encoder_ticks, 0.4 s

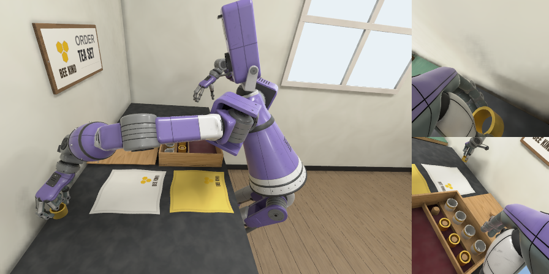R joints 41 87 12 127 114 -76 -17, 365 -260 283, 0 0 -100, 53 85 0, 96, tips 15 -12 123, 21 106 124, 4 106 125, -13 107 122. L joints -50 126 45 66 73 -70 109, 549 548 78, 0 0 -100, -1 -100 0, 37, tips 15 -20 124, 24 -72 125, 6 -73 125, -10 -42 57. Torso joints 409. Base. Camera -37 785 648, 29 -82 -49, -92 -38 10
2510,3032,2185,3496,3346,1179,1850,96,15,-12,123,21,106,124,4,106,125,-13,107,122,1482,3485,2566,2795,2880,1249,3294,37,15,-20,124,24,-72,125,6,-73,125,-10,-42,57,409,0,0,2048

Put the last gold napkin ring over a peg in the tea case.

2510,3034,2184,3496,3347,1181,1849,96,15,-12,123,21,106,124,4,106,125,-13,107,122,1650,3357,2523,3109,2754,1199,3286,23,16,-37,121,23,-63,123,6,-63,122,-10,-44,55,409,0,0,2048
